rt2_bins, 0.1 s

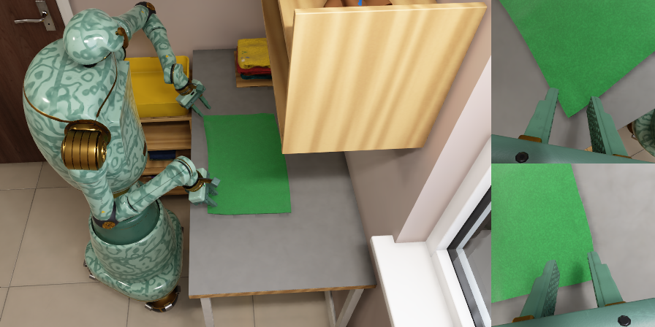R 386 -166 875, 44 10 -89, -7 -99 -14, 33. L 349 269 867, 48 -6 -87, -66 -68 -32, 33. Base. Camera 455 -1067 2193, 3 62 -78, 100 -5 0

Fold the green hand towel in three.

0 132 132 132 126 129 130 180 129 129 132 126 131 138 178 128 128 128
